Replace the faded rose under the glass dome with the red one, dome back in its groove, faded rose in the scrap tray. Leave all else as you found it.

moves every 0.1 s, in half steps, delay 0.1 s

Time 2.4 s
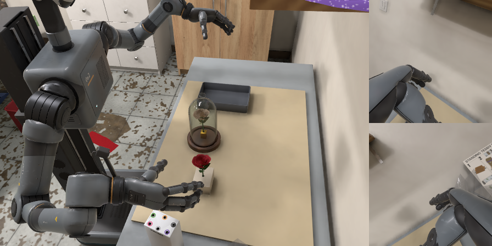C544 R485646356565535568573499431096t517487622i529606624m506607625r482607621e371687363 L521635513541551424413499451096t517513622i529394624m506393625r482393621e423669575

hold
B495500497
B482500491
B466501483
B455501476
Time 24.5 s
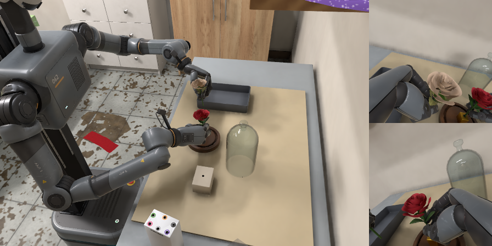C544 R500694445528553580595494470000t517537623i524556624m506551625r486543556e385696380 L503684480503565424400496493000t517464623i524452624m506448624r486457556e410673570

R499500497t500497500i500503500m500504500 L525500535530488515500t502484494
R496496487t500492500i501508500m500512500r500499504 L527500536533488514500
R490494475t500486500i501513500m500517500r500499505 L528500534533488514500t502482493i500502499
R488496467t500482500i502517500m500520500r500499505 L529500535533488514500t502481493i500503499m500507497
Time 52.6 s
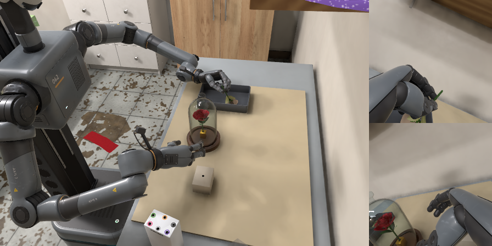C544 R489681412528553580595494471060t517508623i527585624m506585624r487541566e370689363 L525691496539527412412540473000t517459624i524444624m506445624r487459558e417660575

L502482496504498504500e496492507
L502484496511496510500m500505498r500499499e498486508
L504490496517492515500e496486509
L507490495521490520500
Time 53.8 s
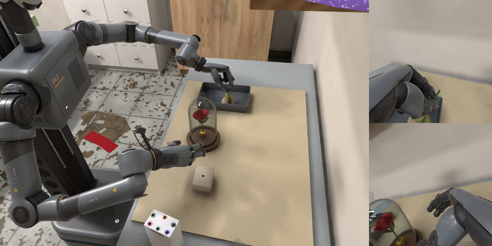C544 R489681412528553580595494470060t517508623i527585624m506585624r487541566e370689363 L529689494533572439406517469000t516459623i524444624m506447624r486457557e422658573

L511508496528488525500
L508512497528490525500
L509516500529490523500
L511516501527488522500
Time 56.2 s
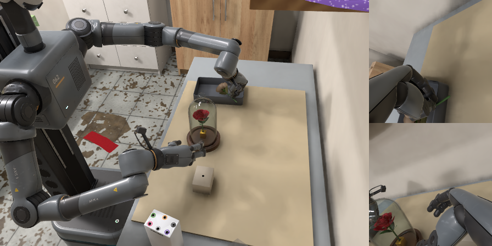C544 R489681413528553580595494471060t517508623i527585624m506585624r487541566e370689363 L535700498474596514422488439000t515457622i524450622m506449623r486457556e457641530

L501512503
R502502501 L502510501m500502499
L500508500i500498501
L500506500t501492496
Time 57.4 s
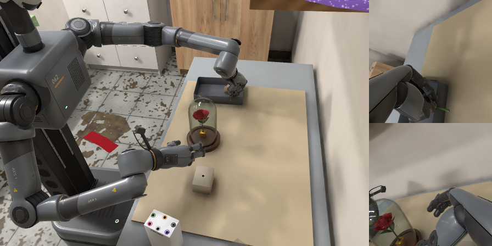C544 R488681412528553580595494470060t517508623i527585624m506585624r487541566e370689363 L535700497474596514422488439000t514460621i524447623m506445624r487458558e457641530

Lm500505498r500499498
Lt501498500i500498501m500501500
Lt501503501i500496502m500499501
Lt500509502i501493503m500499501r500502509
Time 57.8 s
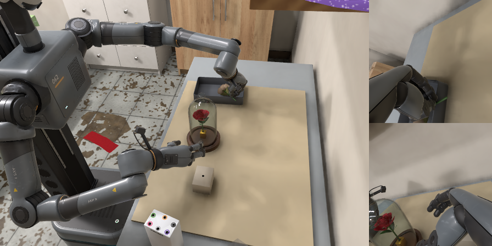C544 R488681412528553580595494470060t517508623i527585624m506585624r487541566e370689363 L535700497474596514422488439000t515456621i524447622m506447624r486458558e457641530

Lt500505502i500497502m500501501
hold
Li500499502m500502500
L499500502t501509501i501488502m500489500
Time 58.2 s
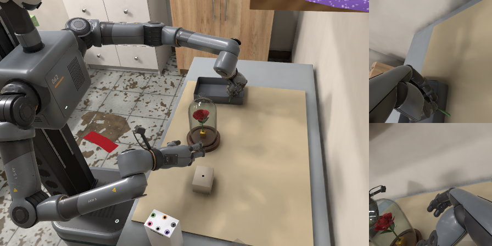C544 R488681412528553580595494470060t517508623i527585624m506585624r487541566e370689363 L535700497474596514422488439000t515462623i524447623m506447625r487460566e457641530

L498490504t502516500i502481501m500481499
L499484506496504498500t502517500i502477500m500485500
L499486506494512495500t501509500m500493500
L496494507492520494500t500501500i500498500
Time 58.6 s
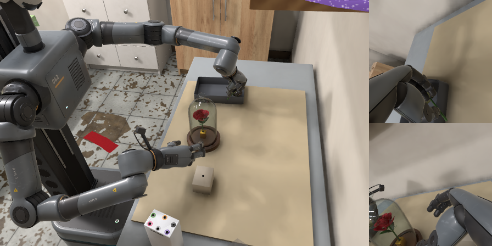C544 R489681412528553580595494470060t517508623i527585624m506585624r487541566e370689363 L535698498475596514421488440027t517475623i526431625m506432624r487459566e457640532

L498496508488526492500t500497500i500505500
L497498510487530491500i499507500m500501500
L496498513485532490500t500498500
L495498515485532490500
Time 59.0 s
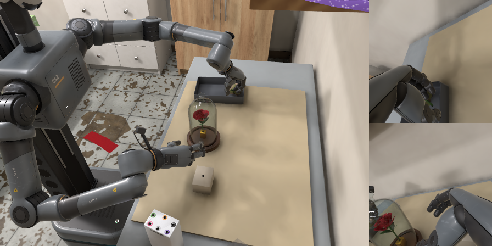C544 R489681412528553580595494470060t517508623i527585624m506585624r487541566e370689363 L535697500483598510411489456029t517476623i526430624m506431624r487459566e453641543

L496498513485532490500
L496498513485532490500
L496498513485532490500e464512549
L496498513487530491500
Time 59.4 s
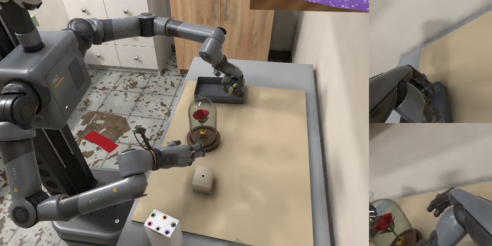C544 R489681412528553580595494470060t517508623i527585624m506585624r487541566e370689363 L534696502492600503402493480026t517475623i525432624m506432624r487459566e446642555

L498500513487526491500
L499498511490520493500
L498500508494516495500
R500500500 L498500504496510496500
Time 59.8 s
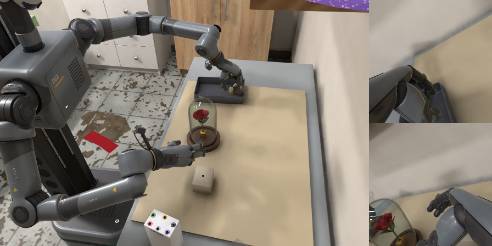C544 R489681412528553580595494470060t517508623i527585624m506585624r487541566e370688363 L534696505499600494400499502026t517475623i525432624m506432624r487459566e439644564

hold
hold
hold
L501510503495500502500
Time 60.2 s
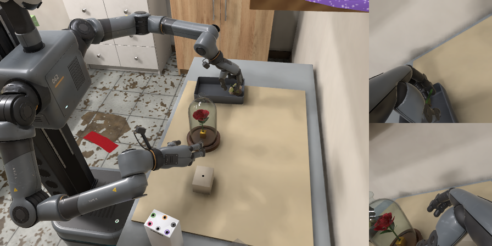C544 R489681412528553580595494470060t517508623i527585624m506585624r487541566e370688363 L534696505500600493400501505026t517475623i525432624m506432624r487459566e439644564

L501522503487500503500
L500532504481500502500
L500534504479500501500
L503528499485500499500
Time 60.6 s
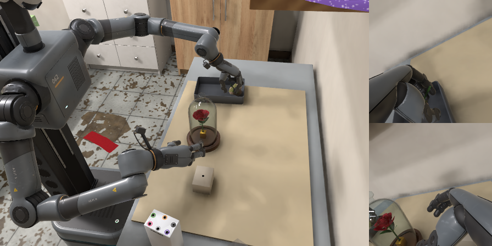C544 R489681412528553580595494470060t517508623i527585624m506585624r487541566e370688363 L534700505499599485400500505026t517475623i525432624m506432624r487459566e437647565

L505516489491500500500
L506506479
L507500472
L508498470
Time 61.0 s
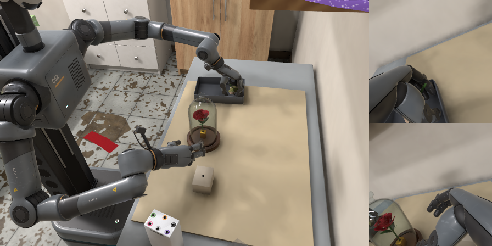C544 R489681412528553580595494470060t517508623i527585624m506585624r487541566e370688363 L535704503499597477400500505026t517475623i525432624m506432624r487459566e437650564

L508500470
L509500473
L507498477t500496500i500502500m500502500r500500499
L504500487t500494499m500503499r500500497
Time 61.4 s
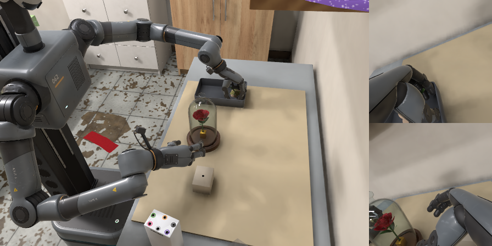C544 R489681412528553580595494470060t517508623i527585624m506585624r487541566e370688363 L537704497499597477400500505026t517475623i525432624m506432624r487459566e440651560

Lt500501500i500499500m500499500r500500501
Lt500503500r500500501
hold
L499496502
